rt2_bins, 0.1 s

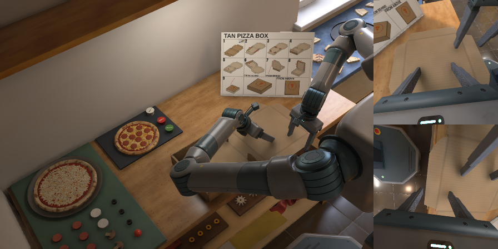R 405 -130 19, 14 0 -99, 99 -3 14, 83. L 538 -53 20, -2 -65 -76, -100 3 0, 100. Base. Camera -256 834 1279, 59 -38 -71, -61 -79 -9

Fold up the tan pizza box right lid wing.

0 132 128 129 128 128 128 90 128 128 128 128 128 128 55 128 128 128
